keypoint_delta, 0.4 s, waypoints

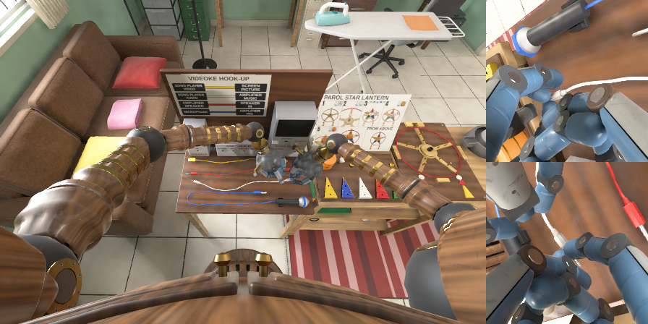R 239 929 438, -44 89 -10, 88 45 18, 0, tips 0 20 148, 9 0 175, 0 -24 108, -9 0 175. L 176 913 426, 47 81 -36, -87 33 -37, 0, tips 0 -20 147, 20 0 179, 0 24 109, -20 0 179. Base. Head 0 60. Camera 1009, 0 87 49, 100 0 0

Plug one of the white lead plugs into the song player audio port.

R502501501500500501500500501t500507491i484500489m500498505r516500489 L501500499499500502499501502t500492491i500500500m500502506r500500500 B500500500 E501500
